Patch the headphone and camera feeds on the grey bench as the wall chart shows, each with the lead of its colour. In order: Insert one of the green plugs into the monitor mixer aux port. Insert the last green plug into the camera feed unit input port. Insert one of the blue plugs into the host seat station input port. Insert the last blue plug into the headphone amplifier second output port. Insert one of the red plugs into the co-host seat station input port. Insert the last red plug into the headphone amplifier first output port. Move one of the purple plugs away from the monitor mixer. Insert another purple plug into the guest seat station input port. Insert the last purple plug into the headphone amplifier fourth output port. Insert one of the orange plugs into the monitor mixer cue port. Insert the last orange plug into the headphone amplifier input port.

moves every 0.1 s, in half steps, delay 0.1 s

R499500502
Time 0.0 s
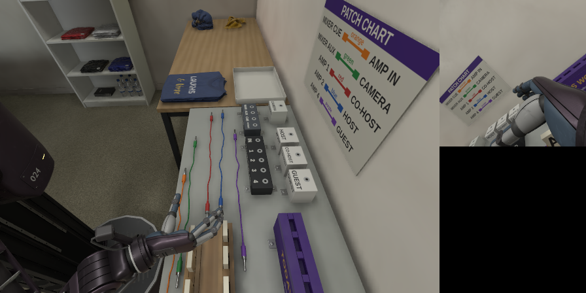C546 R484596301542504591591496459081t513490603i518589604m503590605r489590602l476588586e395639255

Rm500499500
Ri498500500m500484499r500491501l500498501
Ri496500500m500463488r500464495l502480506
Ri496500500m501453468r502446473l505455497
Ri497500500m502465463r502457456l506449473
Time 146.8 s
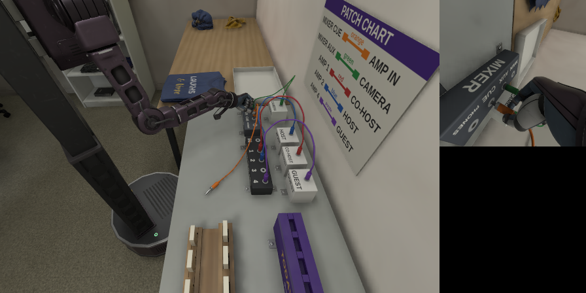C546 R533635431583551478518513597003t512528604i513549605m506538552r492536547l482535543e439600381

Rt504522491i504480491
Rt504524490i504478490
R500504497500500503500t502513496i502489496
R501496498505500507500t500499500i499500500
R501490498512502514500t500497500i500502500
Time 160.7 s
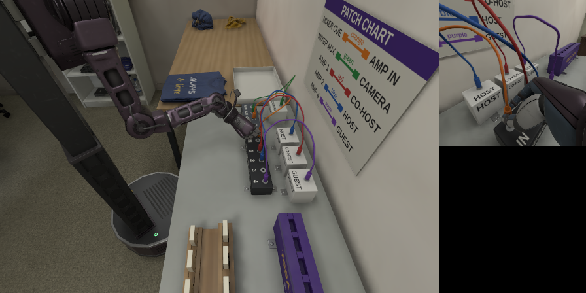C546 R533633395564572527542497409004t514527604i513548606m506538553r492536547l482535543e432601378

R499516502t501514496i503485494e505498494
Rt500516494i503483492e503500497
Rt500519493i503480491
Rt500521492i503479490
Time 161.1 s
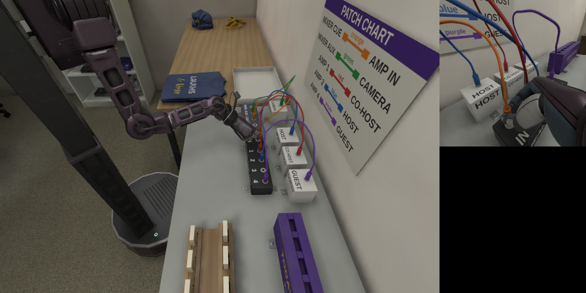C546 R533635395564572527542497409003t515527604i514548605m506538553r492536547l482535543e433601376

Rt500523490i504477488
R499500502t500512496i502488495
R499492502500500503500t500499500i500499500
R499482502502500504500t500497500i499502500
R500474503502502504500t500496500i499503500
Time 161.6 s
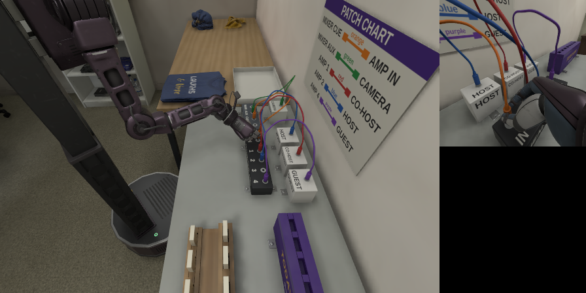C546 R532635395563572527542498409004t515527604i515549606m506538553r492536547l482535543e433601376

R497476503503502503500
Rt500499500i500503500
R499496502t499501500i499503500m500501503r500500503l500499503
Rm500499506
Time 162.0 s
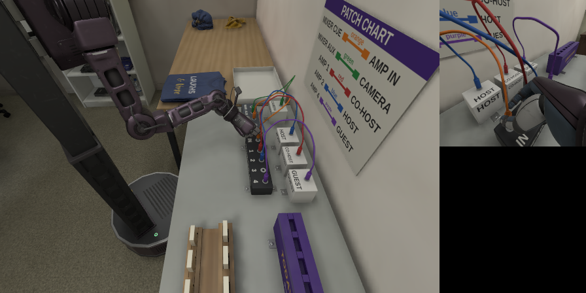C546 R532631395562573528541500409009t515523604i514552606m506538553r492536547l482535543e433601376

Rt498501500m500498507r500497504l501498505
Rt498505500i500494500m500498507r500498506l501499505
Rt499505500
R499500502499500502500t500505500i501493500
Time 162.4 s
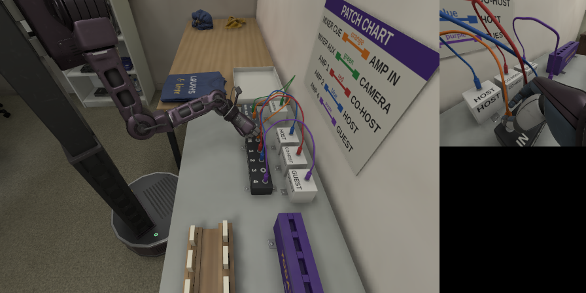C546 R533631395562573528541500409007t513525604i513553606m506536560r492534552l482533548e434601376

Rt500504500i501493499
R500500503499500502500t500504500i501494499
Rt500501499i500497499
R500500503499500502500t501507497i501492497m500500499r500500499l500500499
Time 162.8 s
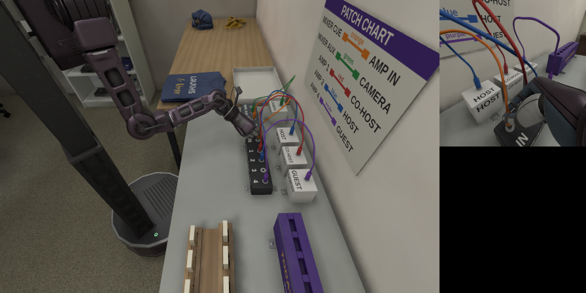C546 R533631395562574528541500409000t513529605i514546606m506536562r492534555l482533550e434600376

R500508503t502513495i503486494m500500497r500500497l500500498
R500516503t502516494i503483492
R500524503m500500497l501500498
R502530504m500500497r500500498l501500498
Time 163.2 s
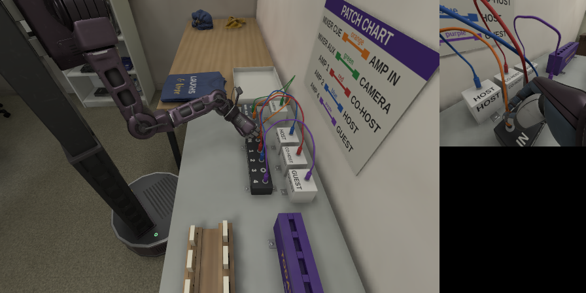C546 R533632395561574527541500409000t514530604i516545605m506536560r492534553l482533549e434600377

R503534505r500500498
R505532507m500500497r500500498l500500498
R503526505
Rm500500497r500500498l500500498
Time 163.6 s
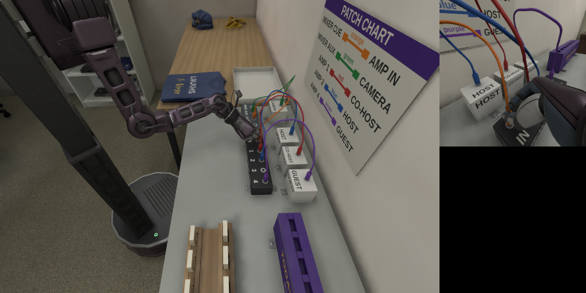C546 R533635395562574527541500409000t515531604i516545605m506536557r492534551l483533546e434601378

hold
hold
R503514503t499511497i500486495m500501499r499501498l500501499
R500506503t499509498i500489496l500501499e502498491
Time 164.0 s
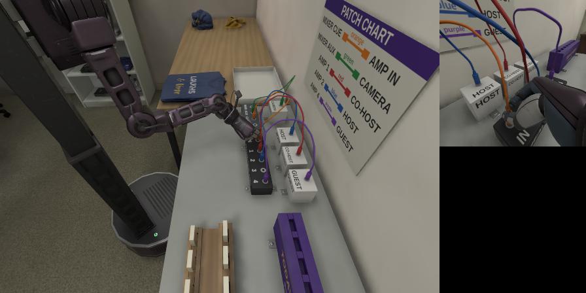C546 R533635395562573527541499409000t515531604i516545605m506536554r492534549l482533545e434601378

R499498502t499507498i500490496m500501499l500501499
R497492500i501491497r500501499l500501499
R497492500t499506498i500492497r500501500
Ri501493498m500500501
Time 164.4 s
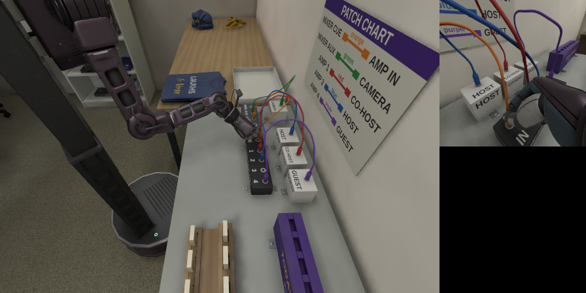C546 R533634395561574527541500409000t513530604i514545606m506538553r492535547l482535543e434600376

Rt501504499i501494498m500500502r500500502l500499501
Rt501504499m500499503r500500502l501499502
Rr500500502
Rm500500502
hold
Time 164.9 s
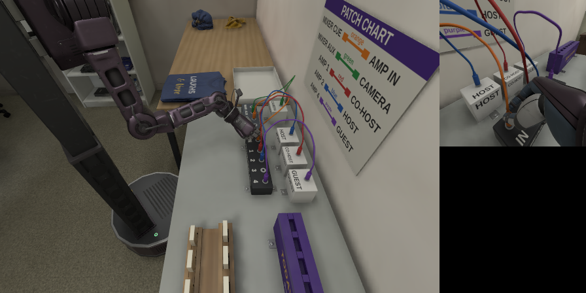C546 R533633395561575527541500409000t512529604i514545606m506537556r492535550l482534545e434600376

R496496502
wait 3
R481488495503502497500t501503499i500497499m500500501r500499501l500500501
R463478486503504493500t501495500i499507500m500499503r500500502l500500502e466500475
R440464475505506491500t500485500i498518500m500500504r500501503l500500503e451496453
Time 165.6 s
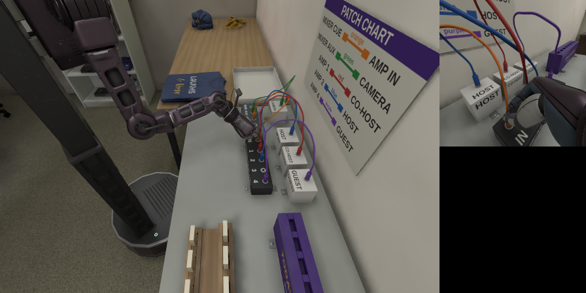C546 R532633395561574527540500409000t512530604i514545606m506537557r492535550l482534545e433600376

R431454468505506491500t500481501i499522500m500500505r500500503e443492447
R431440465m500500502e442490448
R435432463t500493500m499500501l500500501e446486452
R438438463497498503500r500500501e452480448
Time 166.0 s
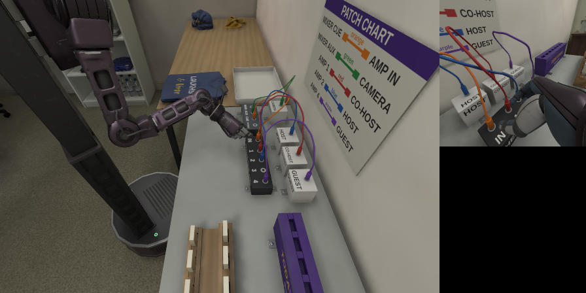C546 R519623388566570527537501407024t513514605i513565605m506537562r492535553l482534548e422599366

R439454464497494507500m500500501r500500501e456476449
R446480475495494509500e460478460
R457502486495494509500r500499501l500499501
R476510498
